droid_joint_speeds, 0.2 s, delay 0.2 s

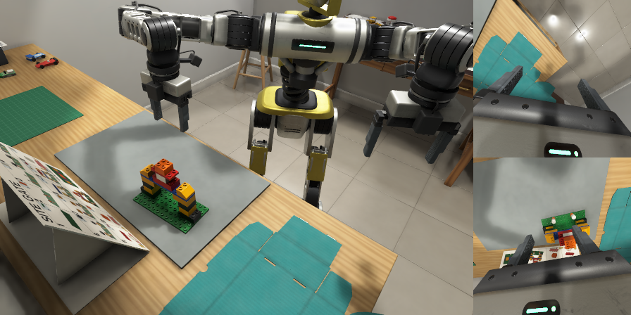R joints 112 71 -97 108 -79 101 -116, 393 -343 232, 0 0 -100, 44 90 0, 76. L joints 114 30 -99 78 -70 98 -132, 499 157 286, 0 0 -100, 0 100 0, 110. Torso joints 385. Base. Camera 991 -116 661, -75 -7 -66, -13 99 3

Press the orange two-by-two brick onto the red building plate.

[0.00, 0.01, 0.00, 0.01, 0.00, 0.00, 0.00, 0.00, 0.00, 0.00, 0.00, 0.01, 0.00, 0.00, 0.01, 0.00, 0.000, 0.000, 0.000, 0.00]
